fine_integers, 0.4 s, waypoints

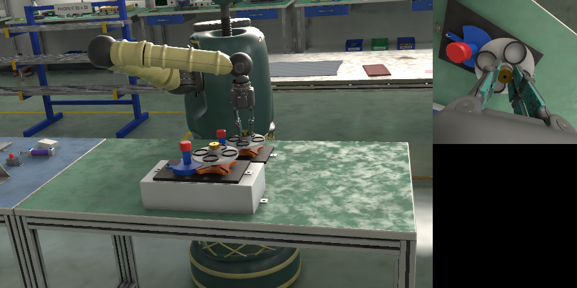R 588 -28 101, 0 0 -100, 20 98 0, 25. Base. Camera 2404 -278 721, -94 7 -34, 11 99 -9
58836,-2792,10082,3085,31256,56,2540,0,0,0

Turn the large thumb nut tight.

58769,-2761,10068,15244,27450,59,11,8,6,0
